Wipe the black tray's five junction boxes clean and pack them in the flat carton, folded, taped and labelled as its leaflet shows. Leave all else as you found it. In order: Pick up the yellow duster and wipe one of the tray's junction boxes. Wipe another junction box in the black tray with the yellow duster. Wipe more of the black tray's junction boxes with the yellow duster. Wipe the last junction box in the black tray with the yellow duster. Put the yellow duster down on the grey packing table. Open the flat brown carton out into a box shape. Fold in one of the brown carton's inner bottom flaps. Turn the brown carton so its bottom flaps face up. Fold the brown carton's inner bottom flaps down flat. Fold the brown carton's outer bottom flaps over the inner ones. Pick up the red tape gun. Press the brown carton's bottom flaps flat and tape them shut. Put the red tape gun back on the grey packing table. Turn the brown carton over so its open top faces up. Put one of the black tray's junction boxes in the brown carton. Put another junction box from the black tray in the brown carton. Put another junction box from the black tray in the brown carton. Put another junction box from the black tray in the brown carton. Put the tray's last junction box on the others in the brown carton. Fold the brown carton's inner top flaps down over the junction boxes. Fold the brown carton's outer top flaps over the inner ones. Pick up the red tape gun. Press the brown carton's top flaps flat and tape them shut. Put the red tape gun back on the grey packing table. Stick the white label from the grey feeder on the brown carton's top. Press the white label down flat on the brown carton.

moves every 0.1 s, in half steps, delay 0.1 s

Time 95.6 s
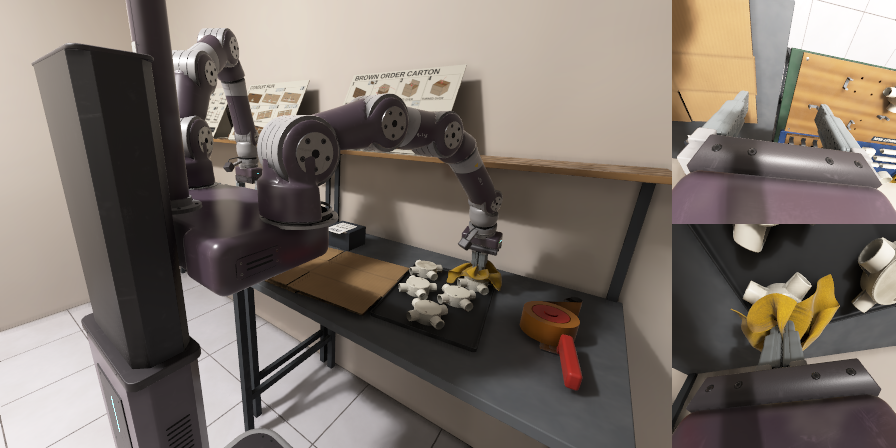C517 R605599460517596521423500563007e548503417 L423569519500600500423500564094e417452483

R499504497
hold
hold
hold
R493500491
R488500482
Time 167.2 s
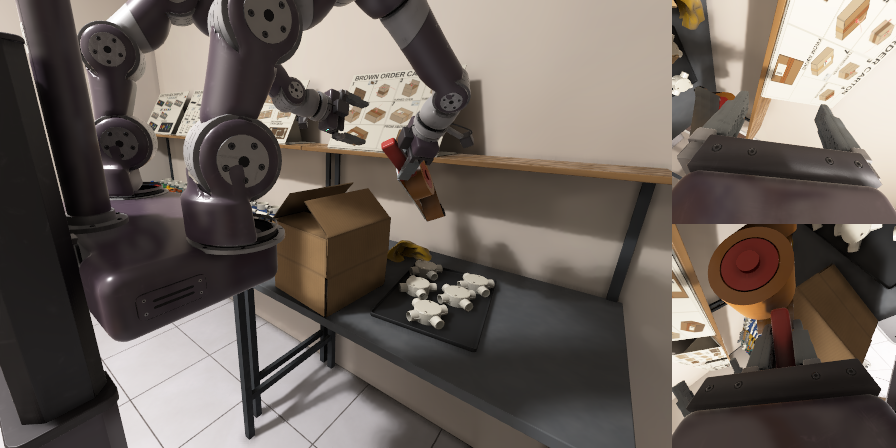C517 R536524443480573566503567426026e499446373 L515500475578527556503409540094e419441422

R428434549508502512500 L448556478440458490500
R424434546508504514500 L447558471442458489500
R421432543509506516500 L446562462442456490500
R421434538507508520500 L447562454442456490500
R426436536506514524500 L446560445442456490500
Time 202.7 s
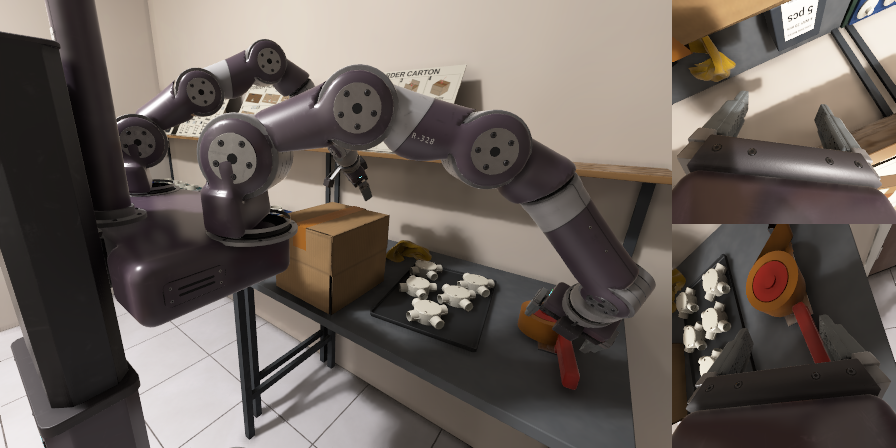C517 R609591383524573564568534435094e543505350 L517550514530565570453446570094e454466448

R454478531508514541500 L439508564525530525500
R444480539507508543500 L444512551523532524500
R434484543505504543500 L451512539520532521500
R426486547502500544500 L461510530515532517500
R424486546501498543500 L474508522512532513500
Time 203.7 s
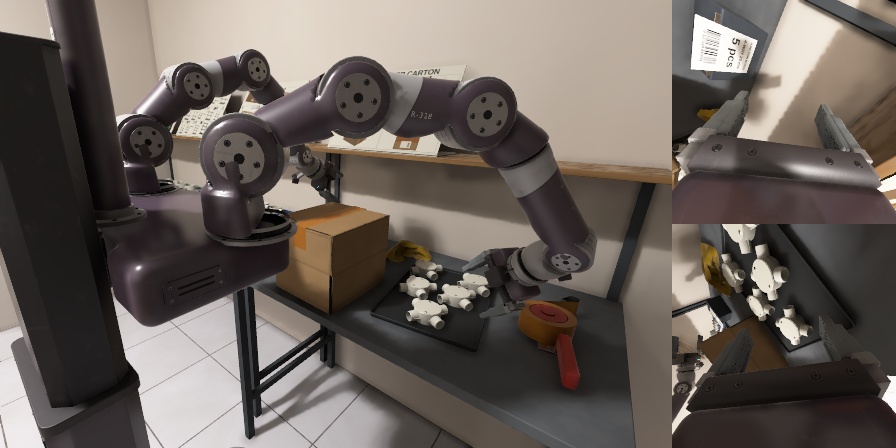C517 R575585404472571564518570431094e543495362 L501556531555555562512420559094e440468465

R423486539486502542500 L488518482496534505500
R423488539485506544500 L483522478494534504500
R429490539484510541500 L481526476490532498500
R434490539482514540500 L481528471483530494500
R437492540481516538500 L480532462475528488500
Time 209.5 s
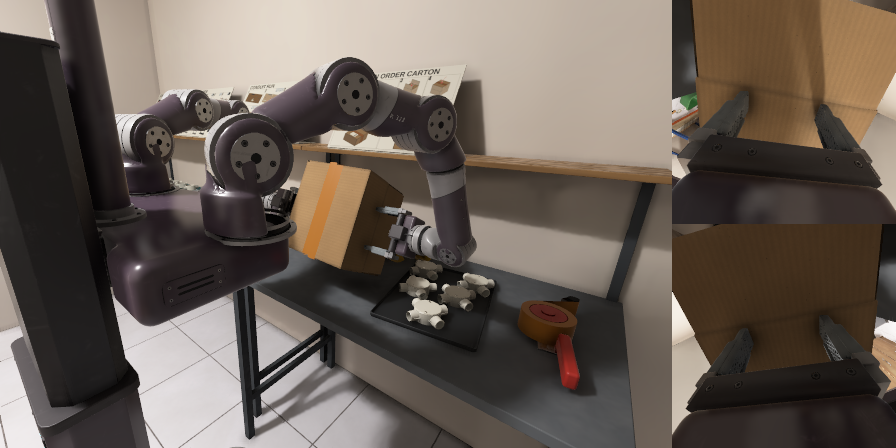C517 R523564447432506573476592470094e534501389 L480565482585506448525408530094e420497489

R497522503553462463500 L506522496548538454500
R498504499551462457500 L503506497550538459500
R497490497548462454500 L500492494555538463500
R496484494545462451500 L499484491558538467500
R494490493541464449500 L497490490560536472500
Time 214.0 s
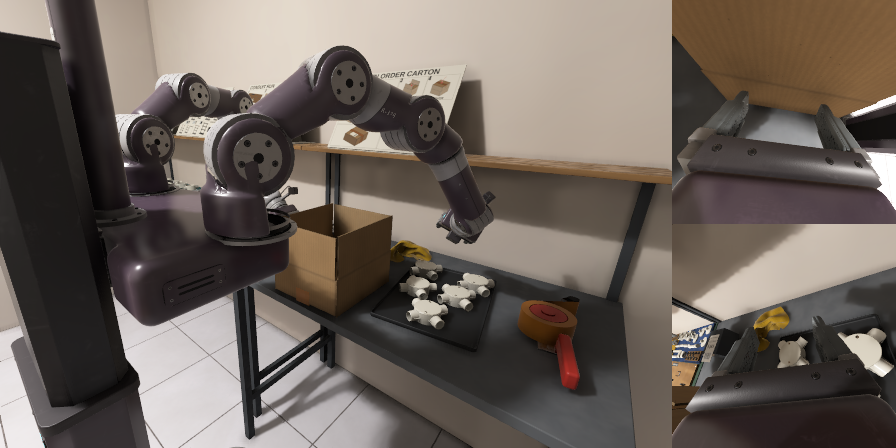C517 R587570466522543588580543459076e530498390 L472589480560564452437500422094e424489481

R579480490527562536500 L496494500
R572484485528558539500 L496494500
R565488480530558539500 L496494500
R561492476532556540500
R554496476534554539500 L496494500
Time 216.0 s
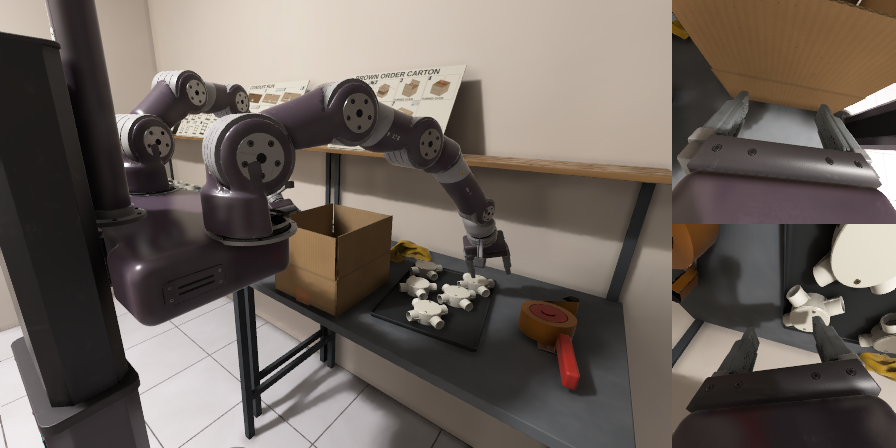C517 R605593447541585533412528539076e532506397 L469584482560564452437500422094e421485482

R482490536531528525500 L496494500
R490492520518516513500
hold
hold
hold
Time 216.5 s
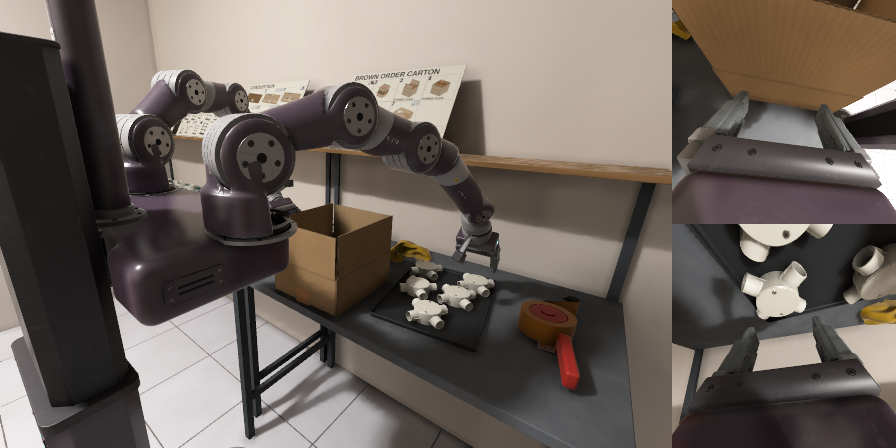C517 R601592455534583544421500561076e532508398 L469583482560564452437500422094e421484482

R501512503500502500500
R503528508500504500500
R503540508500504500500
R502542505501504498500
R499540502
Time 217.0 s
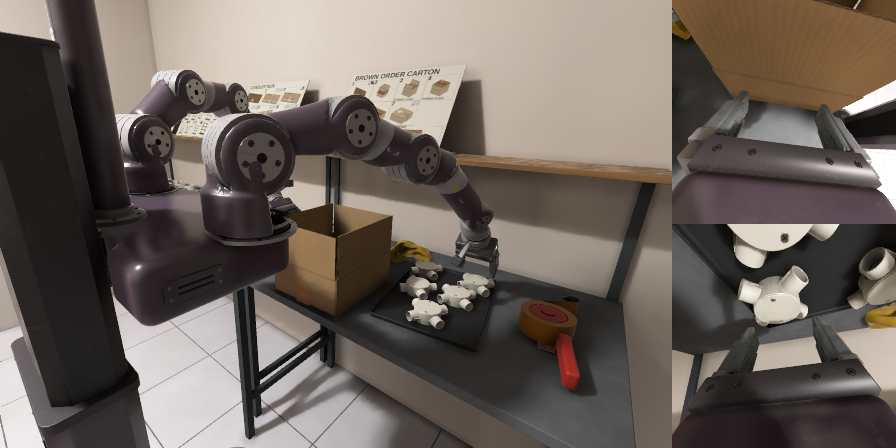C517 R602598457534583543422499563076e532514399 L469583482560564452437500422094e421484482

R497536501
R496530499
R499522497
R499510497
hold
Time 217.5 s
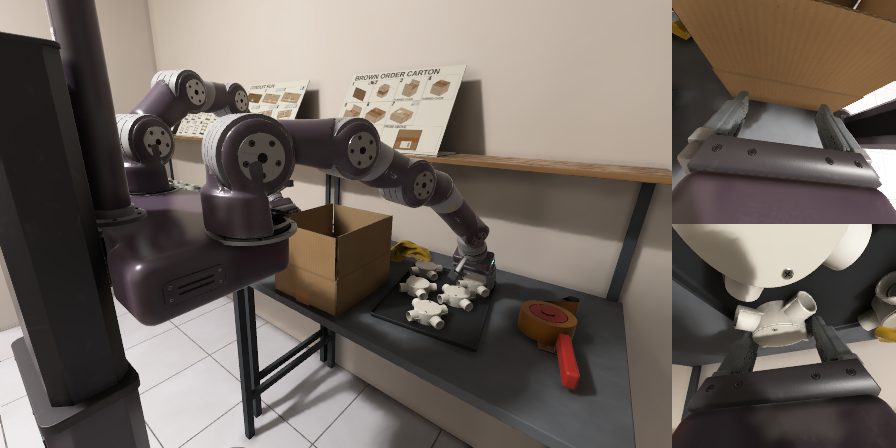C517 R603607458536583543423500564076e531525399 L469583482560564452437500422094e421484482

hold
hold
hold
R497500497500500500460
R497500497500500500460
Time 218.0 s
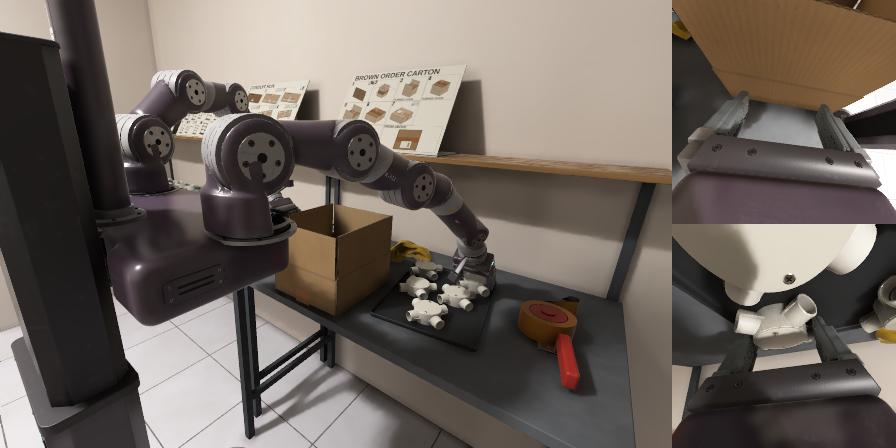C517 R602607457536583543423500564076e531525399 L469583482560564452437500422094e421485482

R496500499499500502460
R496500499499500502490
R497500497499500502490
R497500497500500500490
hold
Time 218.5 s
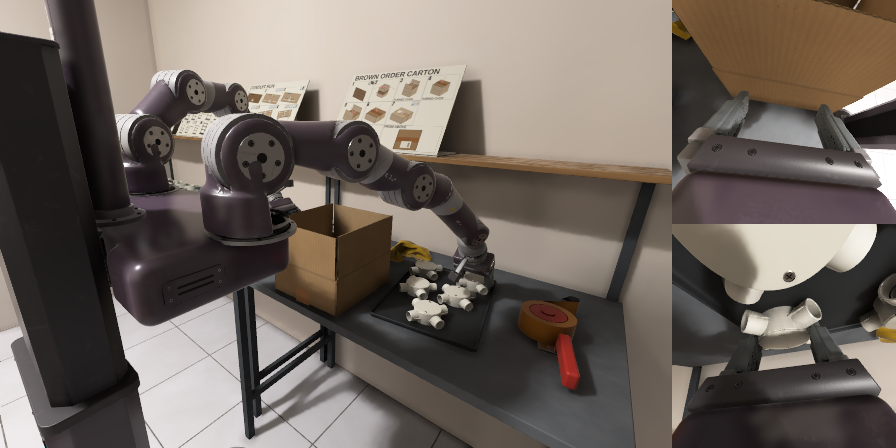C517 R603607457536583544423500564063e531526399 L469583482560564452437500422094e421485482

hold
hold
hold
R494470498497500501500
R493438502497500503500
R483406511497500503500
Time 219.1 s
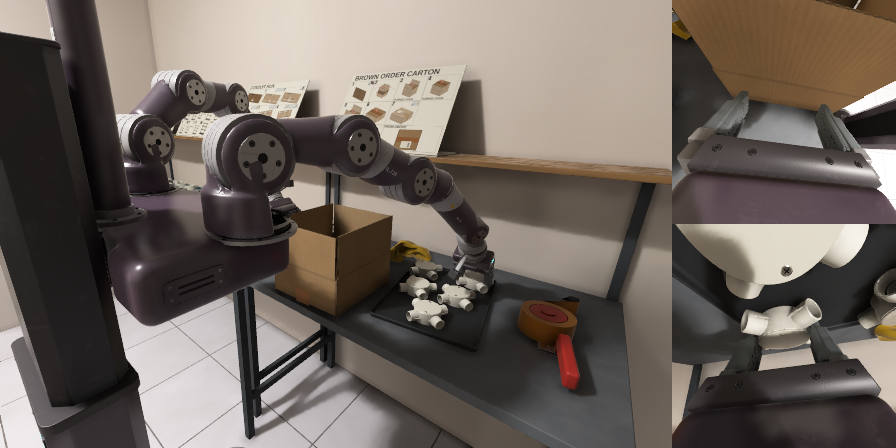C517 R602604458536583543423500564063e531523399 L469583482560564452437500422094e421485482

R468394518497502507500
R448392525496502511500
R430400531495504513500
R420408529493506512500
R415412525491508512500 L498498499
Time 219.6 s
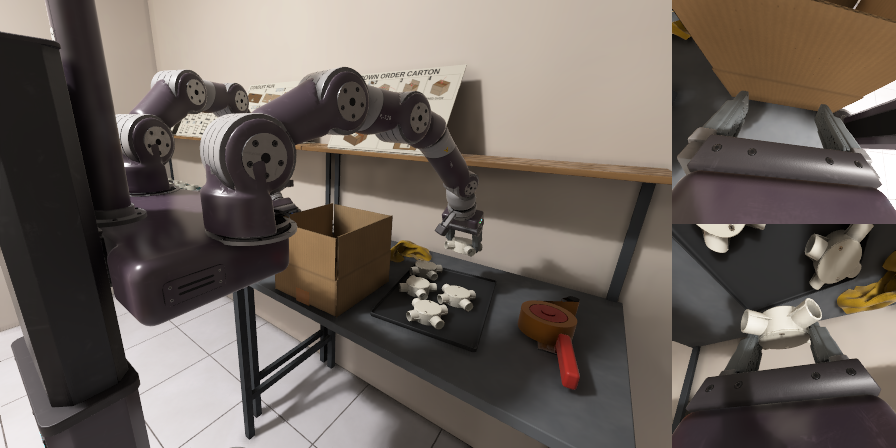C517 R590578464531587539425496566063e527495403 L469583482560564452437500422094e421484482

R409418519489506511500
R403422514488506508500
R397430512488504504500
R393438510487500499500
R391448510489494496500
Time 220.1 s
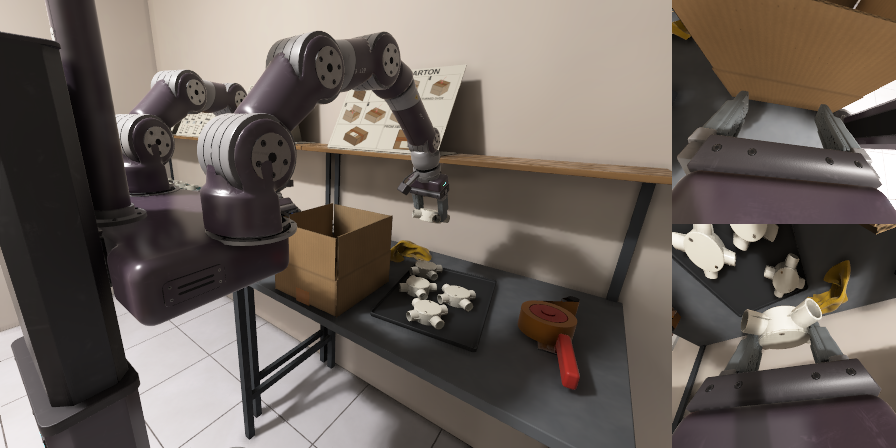C517 R565559468528591530429499570063e512472406 L469583482560564452437500422094e421484482

R387454510490492494500
R384462511492488493500
R383468509493484491500
R382472506495482490500
R383476504500484489500
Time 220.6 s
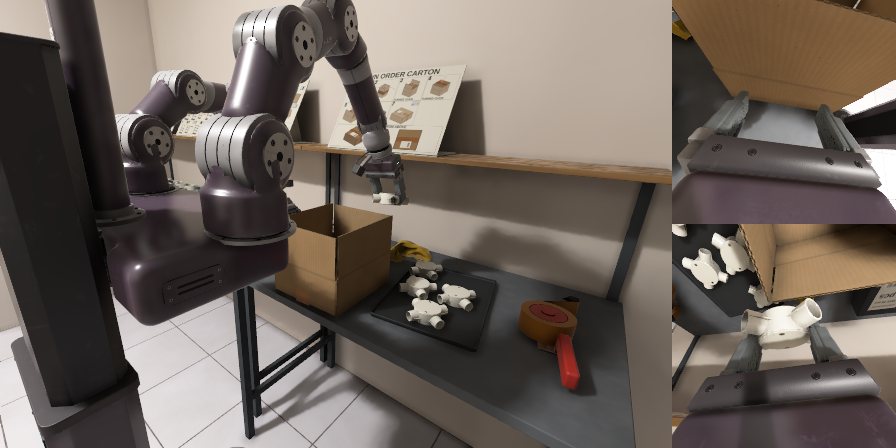C517 R535549471532591526422510562063e493458405 L469583483560564452437500422094e421485482

R385486503507490492500
R392494503513496494500
R404504506518502498500
R418512507520506503500
R434514505519506505500
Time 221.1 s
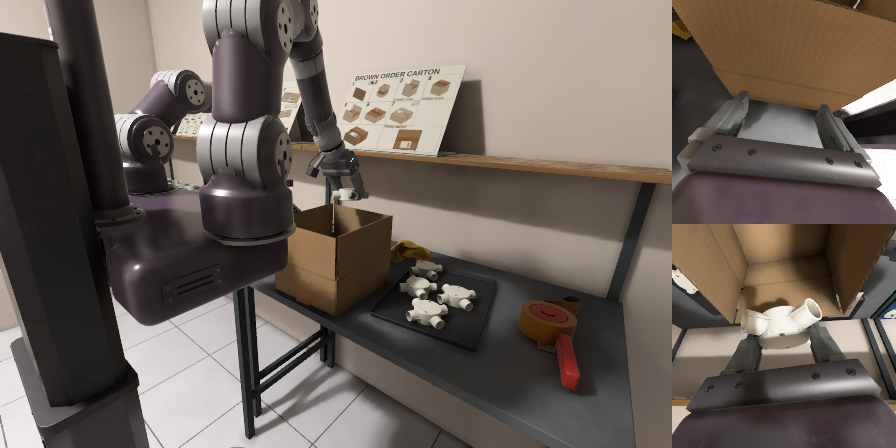C517 R507547473537586536420509560063e476453400 L469583482560564452437500422094e421485482

R450510502517506506500
R471506497
R490502498504500501500
Re500508494 Le499500502
R501498496
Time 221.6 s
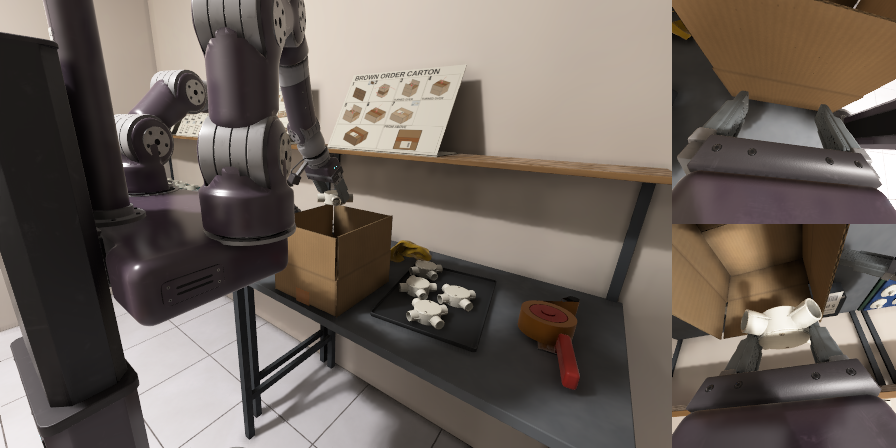C517 R498550474535583543422500563063e472456397 L469583483560564452437500422094e421485482

hold
R499500497
R498524499
R497550501
R498576499
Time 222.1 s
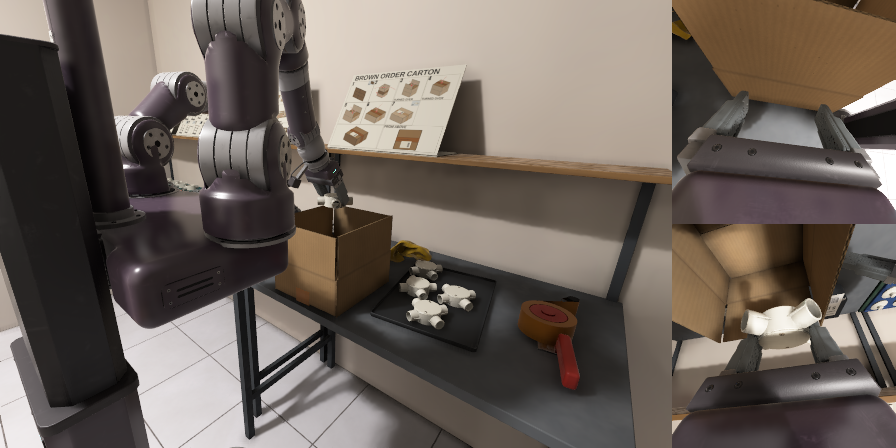C517 R498553474535583543422500563063e472459397 L469583482560564452437500422094e421484482

R499592497
R500600496
R500602496502500501500
R500602496
R500600496
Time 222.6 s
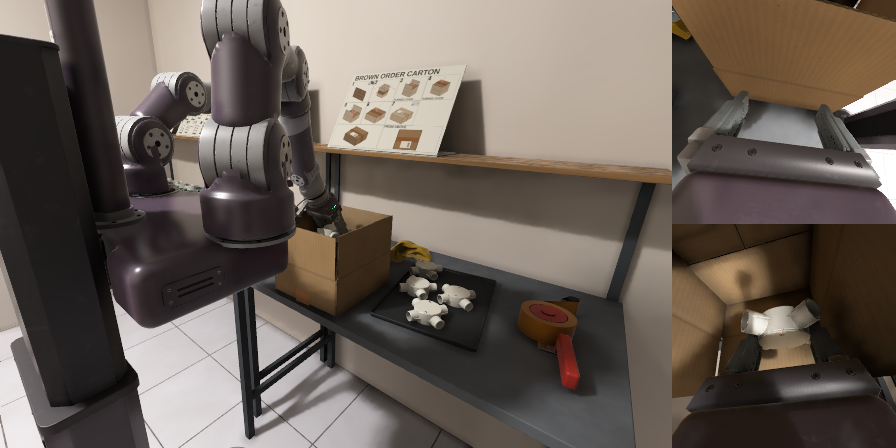C517 R498579475535583543423500563063e472477403 L469583483560564452437500422094e421484482

R500600496
R498596493
R498572495e503558520
R500546496
R500528496
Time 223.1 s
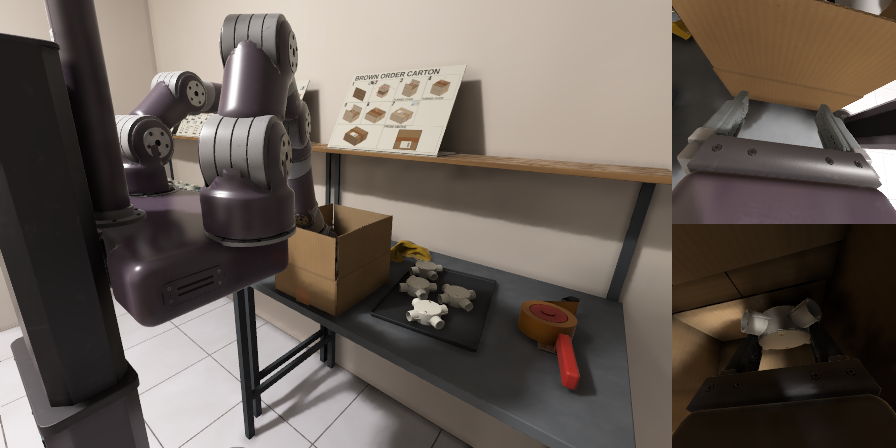C517 R498603475535583543422500563063e473499407 L469583483560564452437500422094e421484482

R500518496
R500508496
hold
hold
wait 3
R501498498
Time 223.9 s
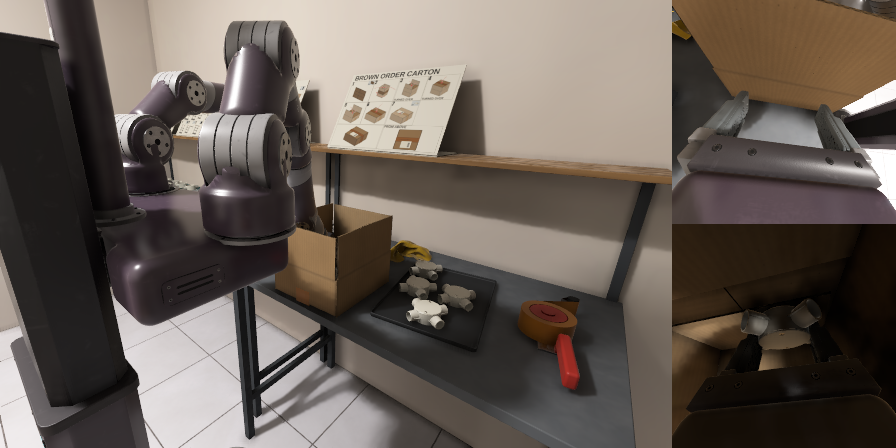C517 R498606475535583543422500563063e473503408 L469583483560564452437500422094e421484482

hold
hold
hold
R501498496500500500514
R501498498500500500510
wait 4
R501468498500500500503
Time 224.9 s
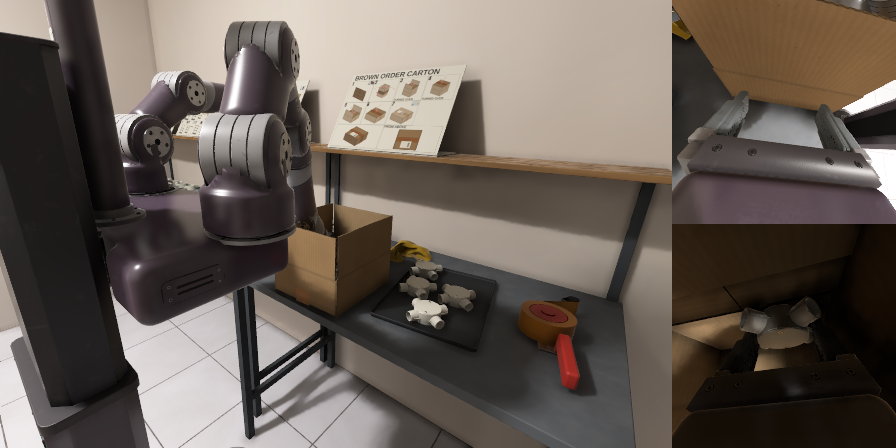C517 R498606475535583543422500563073e473503408 L469583483560564452437500422094e421484482

R501432498
R503402499500502500500
R503384499
R502376501
R500374500
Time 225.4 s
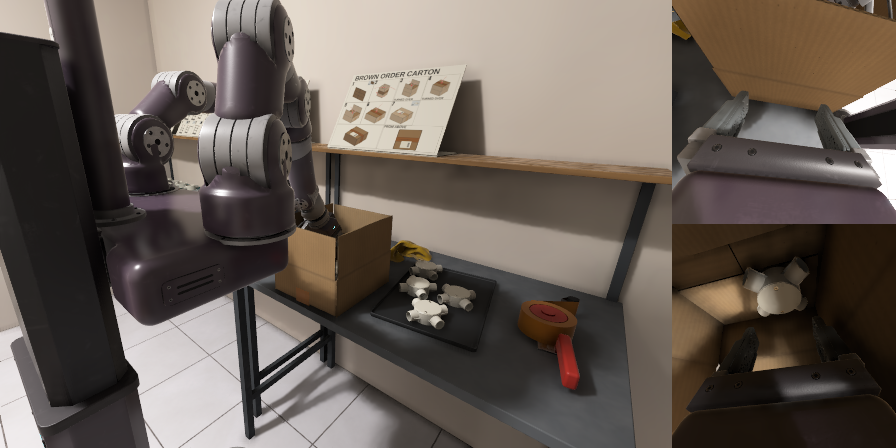C517 R498588475535583543423500563076e473486406 L469583483560564452437500422094e421484482

R501374498
R501374496
R511378498498500495500
R530388501492502488500
R570418501479504477500
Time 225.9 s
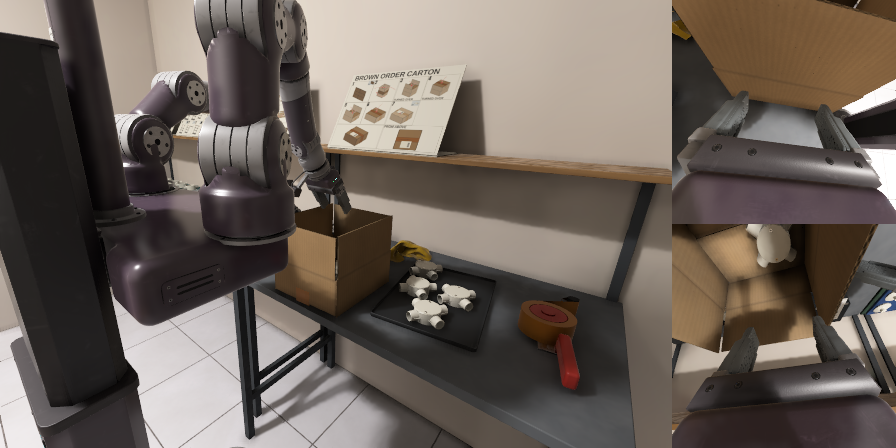C517 R499554475537582544422501563076e472460399 L469583483560564452437500422094e421484482

R607450500465504467500
R624480494459506472500
R625504486462510481500
R616530476469514497500
R607550468477516510500
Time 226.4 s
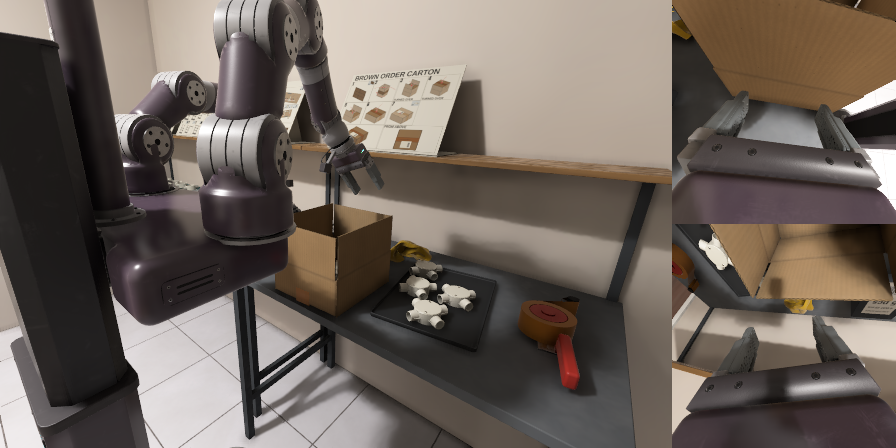C517 R525544474555582518429535561076e480458408 L469583483560564452437500422094e421484482

R598566467488516521500
R592574471497516525500
R587580475504514527500
R582586482511508528500
R577590495516500525500
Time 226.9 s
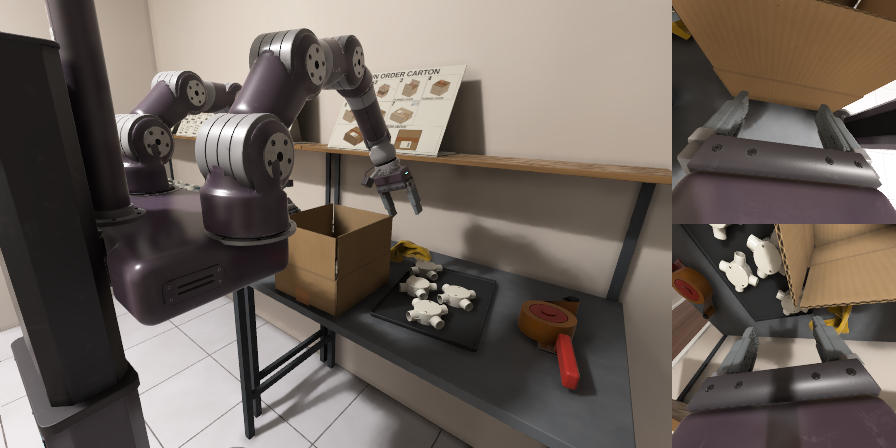C517 R551561467539592502431528567076e499472415 L469583483560564452437500422094e421484482

R570590512522490521500
R557588530525480514500
R543582544528472506500
R530566544525472501500
R522548532520478497500
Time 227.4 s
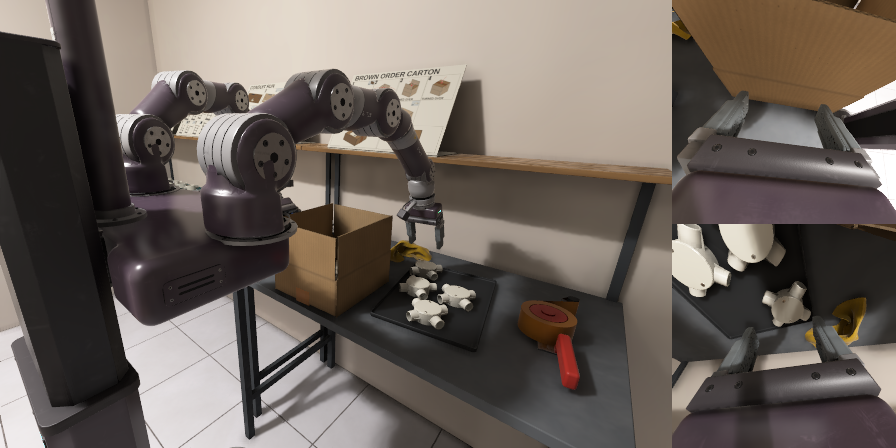C517 R568585473521595521421504561076e517495415 L469583482560564452437500422094e421484482

R511524517512488496500
hold
R500498500
hold
hold
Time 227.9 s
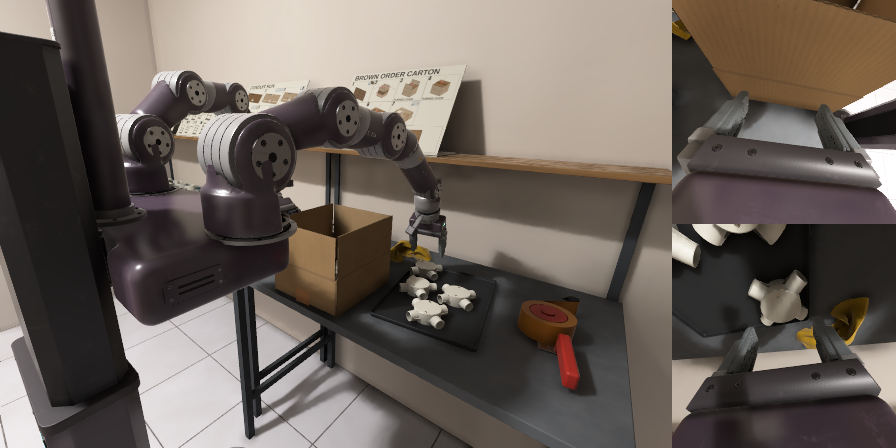C517 R571592477520593531415500552076e519504414 L469583482560564452437500422094e421484482

R503512499
R506528500
R506540500
R504542500
R503540499
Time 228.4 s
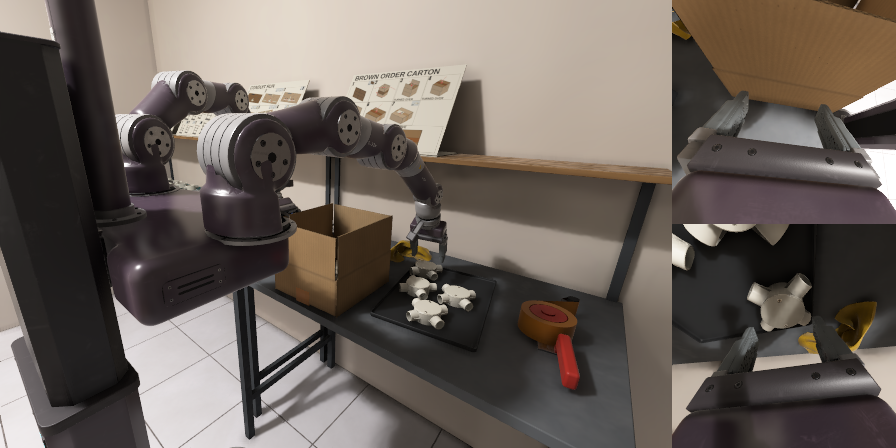C517 R572598478519593531415500552076e520510415 L469583482560564452437500422094e421484482

R499536497
R498528499
R498522499
R497512497
hold
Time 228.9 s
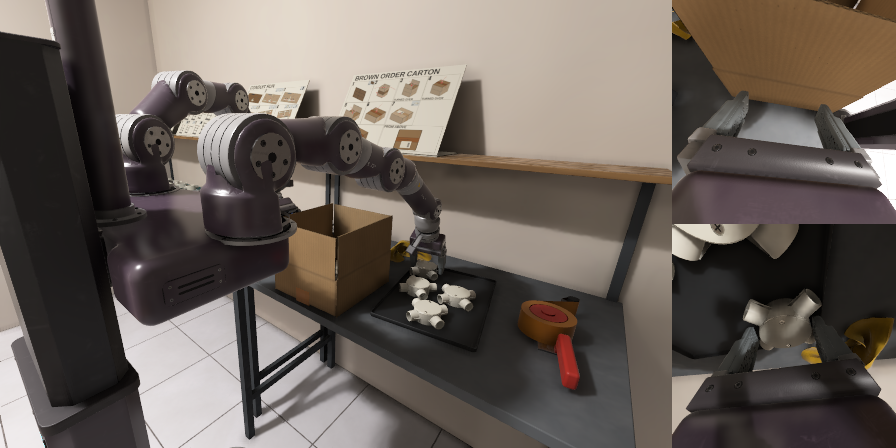C517 R573607478520593531415500552076e520521414 L469583482560564452437500422094e421484482

hold
hold
hold
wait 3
R497496497500500500460
R497496497500500500460
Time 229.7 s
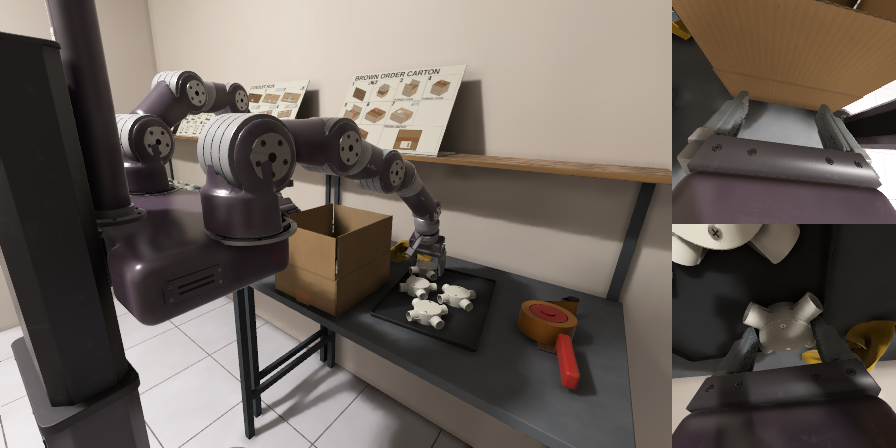C517 R573608478520593532415500552073e520521414 L469583482560564452437500422094e421484482

R499498497500500500490
R499498497500500500490
R499496497502500501490
hold
hold
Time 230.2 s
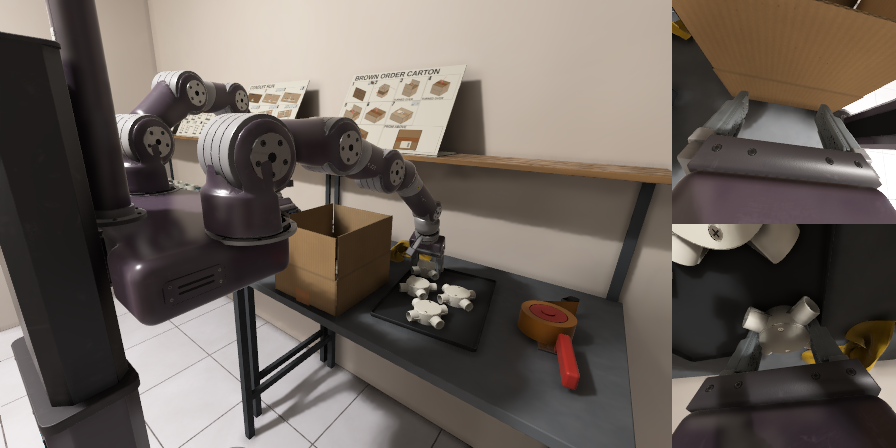C517 R573607478519593532415500552064e520521414 L469583482560564452437500422094e421484482

hold
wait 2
R498468499498500499500
R496434499
R487404501499502502500
R475390503498502506500
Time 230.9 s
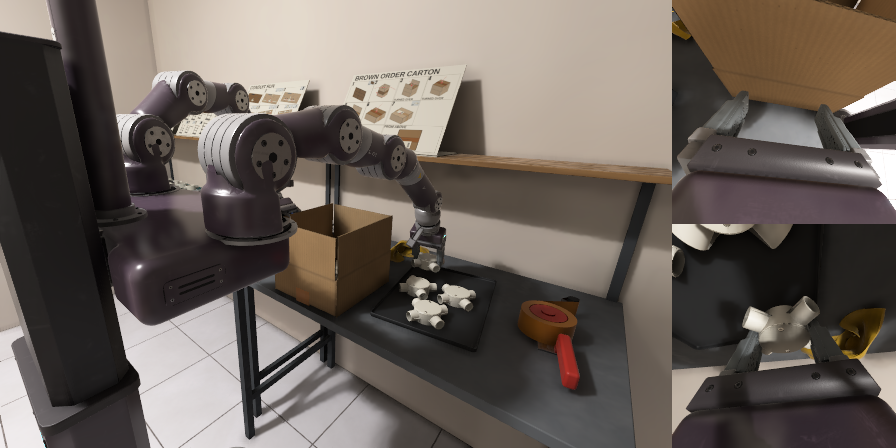C517 R572599478520593532415500553064e520514415 L469583483560564452437500422094e421484482

R458386503495500509500
R445390503494500510500
R435394501495500513500
R429396494495502513500
R424400486493502512500
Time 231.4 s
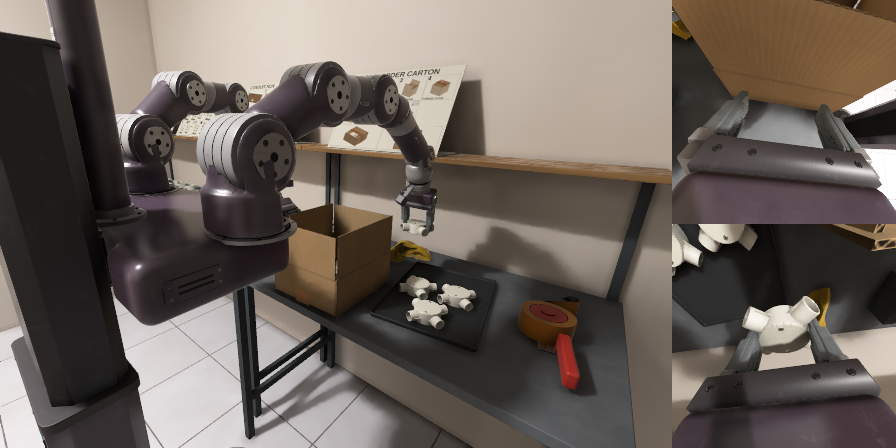C517 R559570479513595529416495554064e514487414 L469583483560564452437500422094e421484482

R421404478491502512500
R416410472492502510500
R413422464492502505500
R411448457491504496500
R411474453494508487500
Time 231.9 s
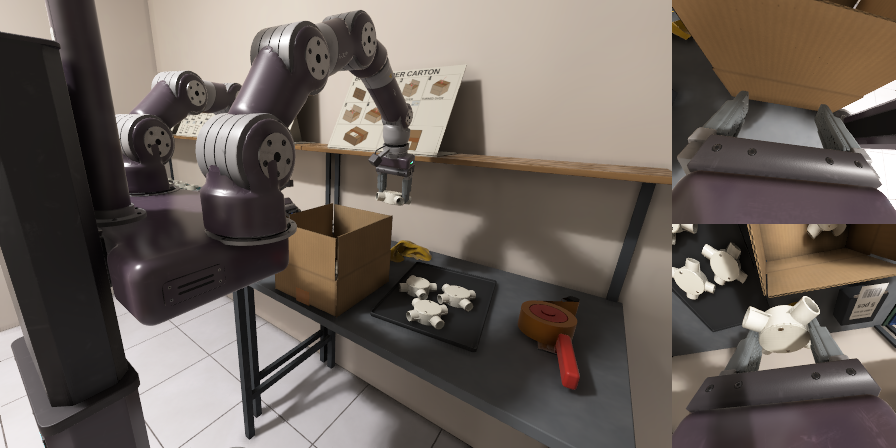C517 R538548473508597523418494556064e501463408 L469583482560564452437500422094e421484482

R416498451501510481500
R425512450509510482500
R434514453513508488500
R447510460512504496500
R469504475506502500500
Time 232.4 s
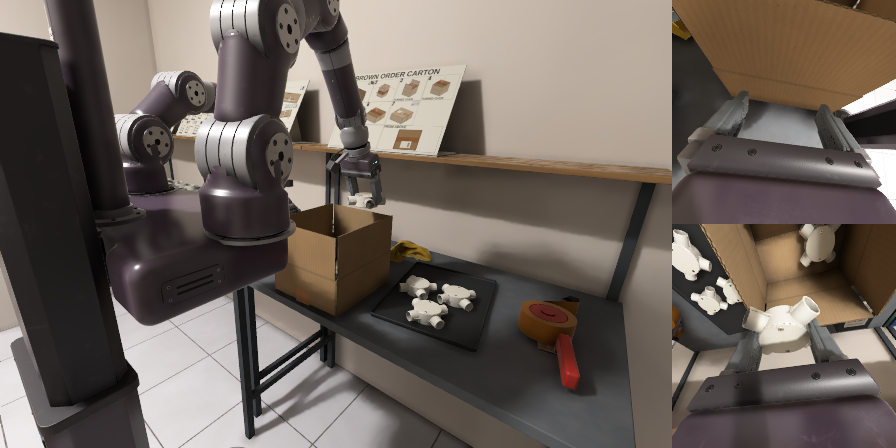C517 R518549461524593527422502563064e485450398 L469583482560564452437500422094e421484482

R488502491
hold
hold
hold
R500496496
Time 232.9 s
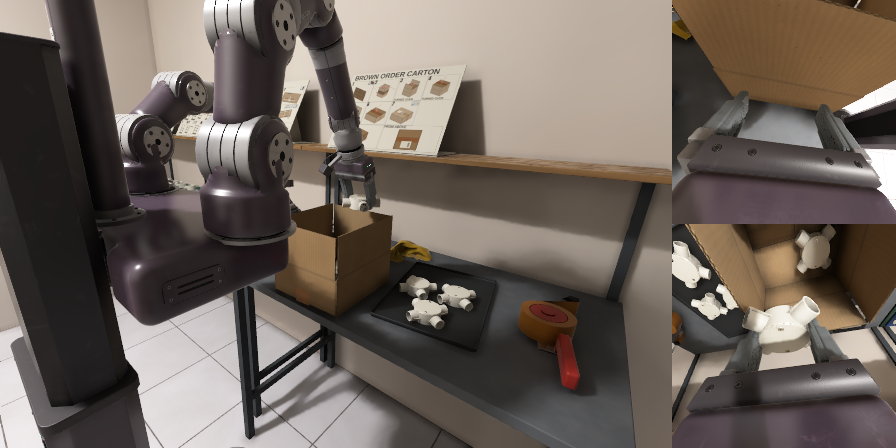C517 R515550459524593529423500563064e483449395 L469583483560564452437500422094e421484482

R500510496
R499536497
R500564500
R501586498
R499598497
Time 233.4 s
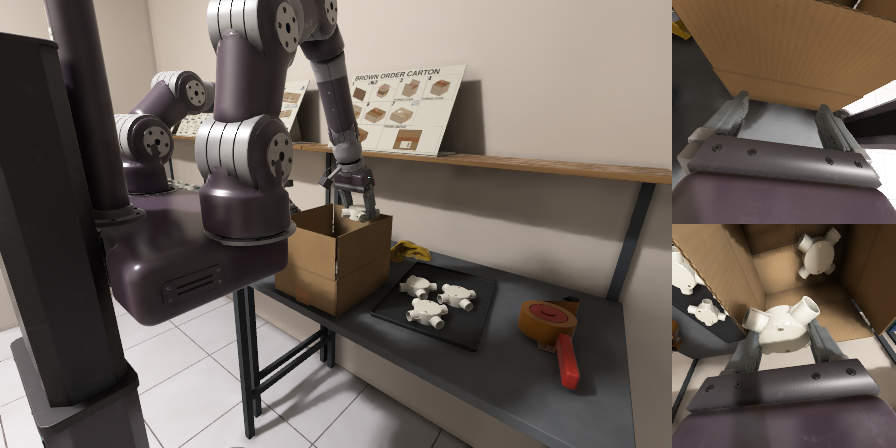C517 R516560459523593528423500563064e484453399 L469583483560564452437500422094e421484482

R498602495503500499500
R498600495
R498600495
R500600496
R499602497
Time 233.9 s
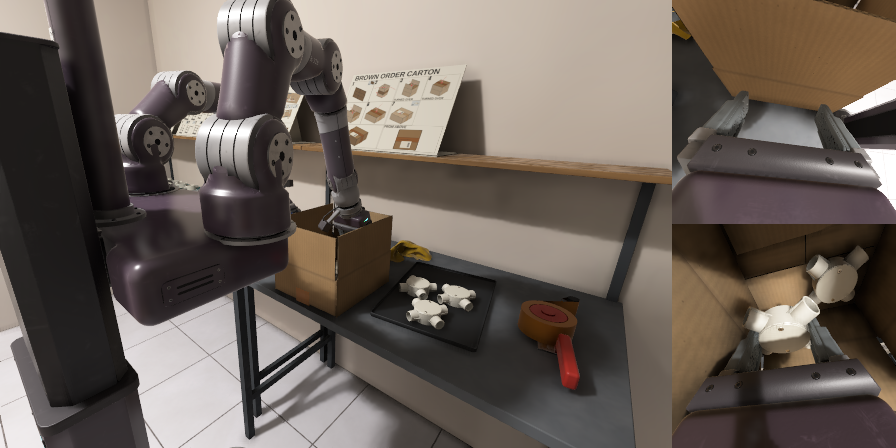C517 R515587459524593528423500563064e487474406 L469583482560564452437500422094e421484482

R499586497
R500556496
R500532496
R500522496
R499514497
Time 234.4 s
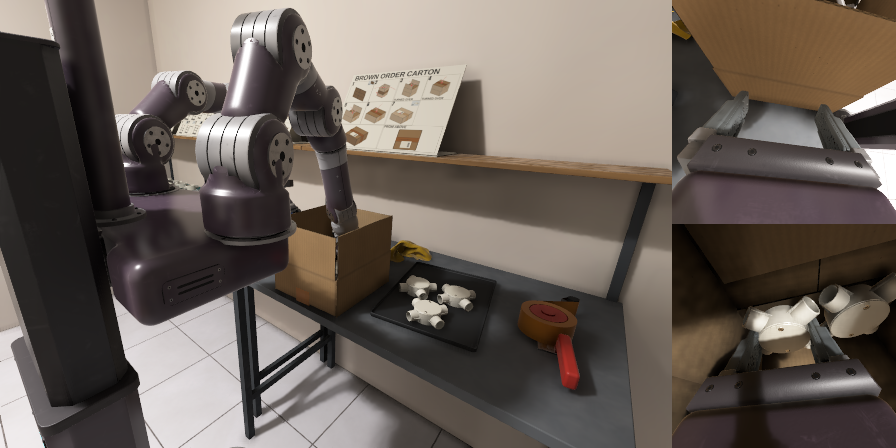C517 R515605459524593529423500563064e487493407 L469583483560564452437500422094e421484482

hold
hold
hold
R499498497500500500514
R501498498500500500510
hold
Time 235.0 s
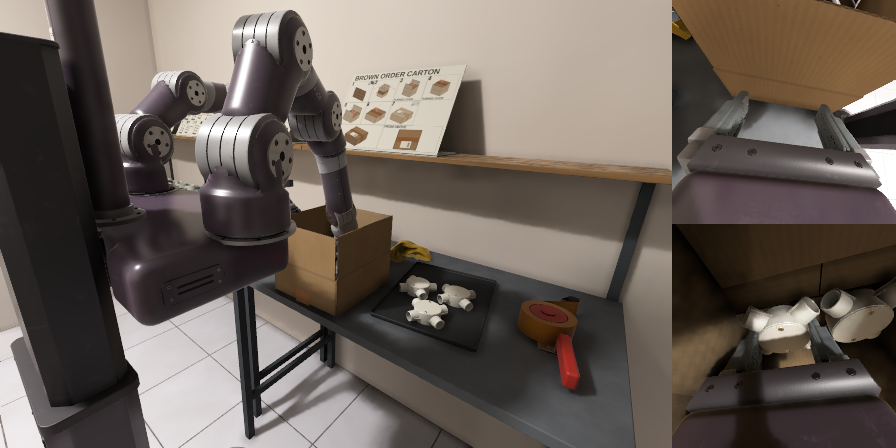C517 R515606459524593529423500563068e487495407 L469583483560564452437500422094e421484482

hold
hold
R499498497
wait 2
R500468500500500500503
R502436501
R502406501
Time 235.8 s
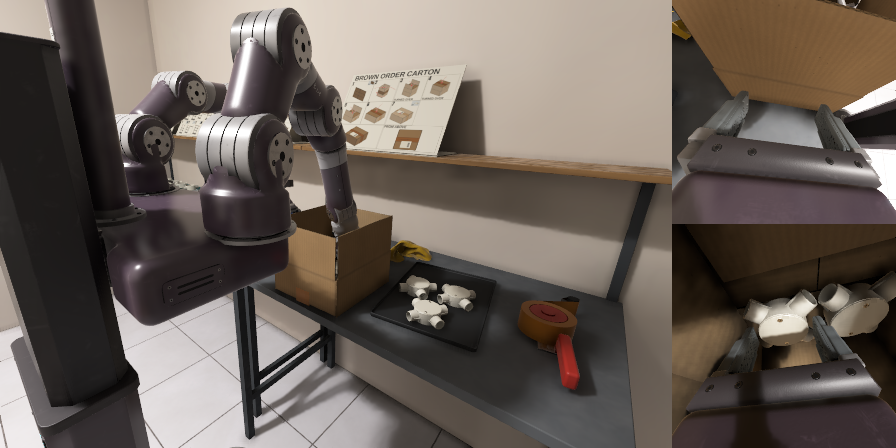C517 R516602460524593529423500563077e487493407 L469583483560564452437500422094e421484482

R502388501
R501378498
R501378498
R499380497
R500380494497502501500
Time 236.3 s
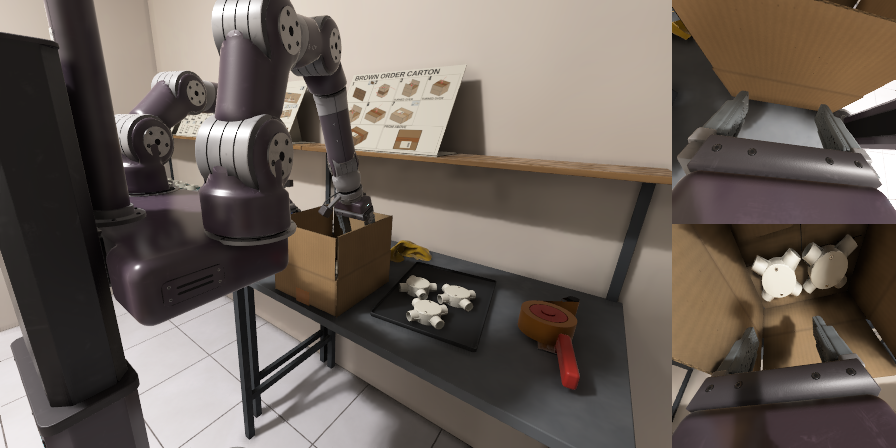C517 R516572460524592529423500563077e486466404 L469583482560564452437500422094e421484482

R508384490497506503500
R524398483494514504500
R556444461490534509500
R584490442485554516500
R595518431483564517500
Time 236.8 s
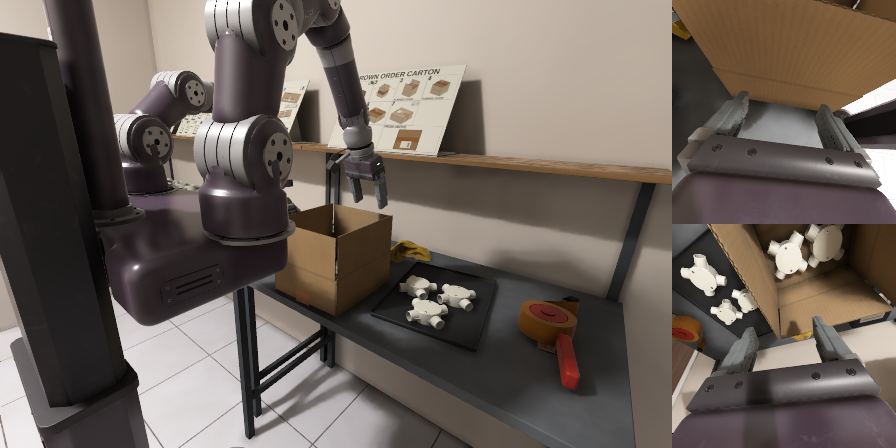C517 R524549454524595520435500576077e485449395 L469583482560564452437500422094e421484482

R593530431483566517500
R588544438482566514500
R583556451481566510500
R581572473484562502500
R578586492488554498500
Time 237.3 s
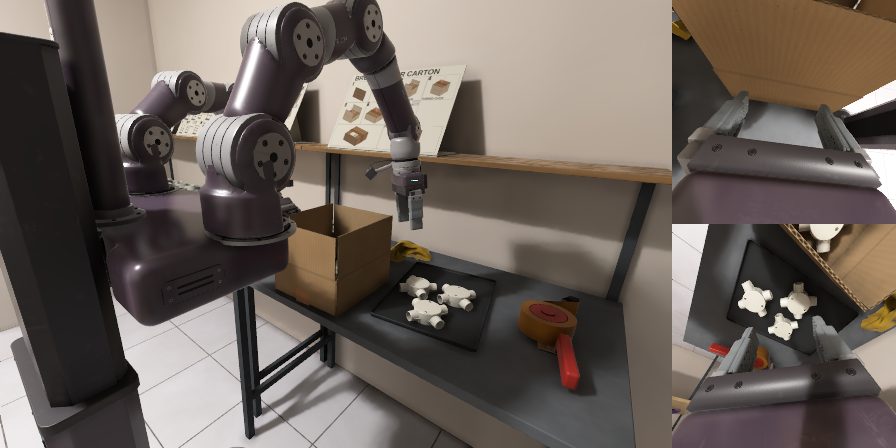C517 R548560439514599493490508599077e503459400 L469583482560564452437500422094e421484482

R580588499494548493500
R583586496502546490500e560592523 Le503502499
R588582489509544486500
R588574482512540485500
R576562480514534486500
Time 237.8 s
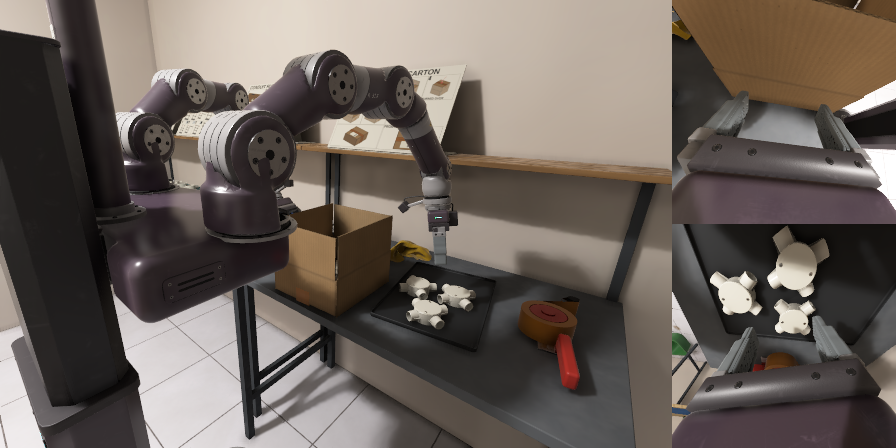C517 R570583438514598486533508594077e520484408 L469583482560564452437500422094e421484482

R558548482511526487500
R532526489507514492500
R510508495
hold
hold
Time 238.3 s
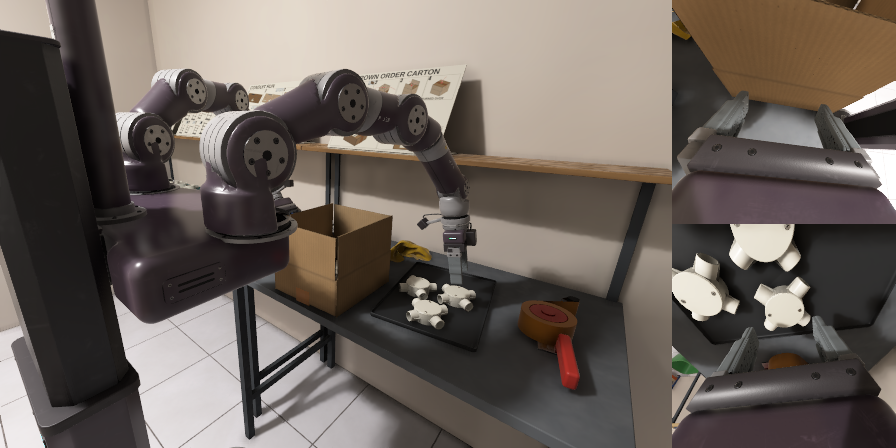C517 R581592435518598490548500588077e526496405 L469583482560564452437500422094e421484482

R503512499500502500510
R506528496500504500500
R506540496500504500500
R506542496
R503542497501502498500
